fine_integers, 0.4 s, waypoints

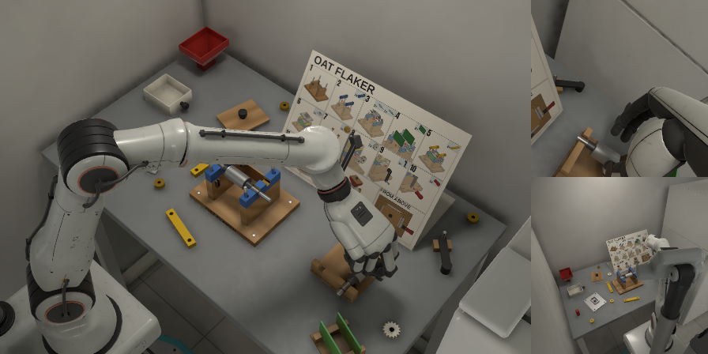R 545 -380 932, 0 1 -100, -2 -100 -1, 44, tips 21 33 177, 34 99 179, 9 99 178, -14 57 94, -30 56 85. Base. Camera -110 -724 2101, 45 43 -78, 67 -74 -2
54503,-38048,93247,-31347,254,-41,4402,2121,3349,17685,3368,9868,17851,857,9893,17793,-1400,5717,9359,-3047,5568,8475,0,0,0

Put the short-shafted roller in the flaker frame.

54393,-38058,88683,-31444,274,35,4362,2148,3367,17681,3365,9871,17849,854,9897,17789,-1406,5710,9354,-3015,5572,8489,3,23,1
